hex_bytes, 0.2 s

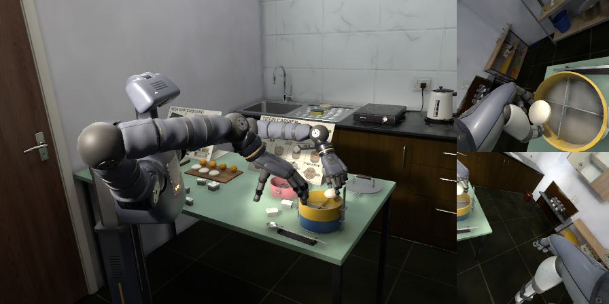R 103 441 870, 0 100 0, 100 0 -9, 96, tips 15 -12 123, 21 106 124, 4 106 125, -13 107 122, -28 104 102. L 354 629 1269, 17 98 3, -16 0 99, 29, tips 15 -15 124, 15 -75 125, 6 -43 69, -10 -41 61, -22 -40 56. Base. Camera 764, -2 33 94, 100 7 0

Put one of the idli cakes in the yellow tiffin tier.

8008008008008008000008008008008008008008008008008008008008008008008167E98AC800800800D86800800800800800800800800800800800800800800800800800800
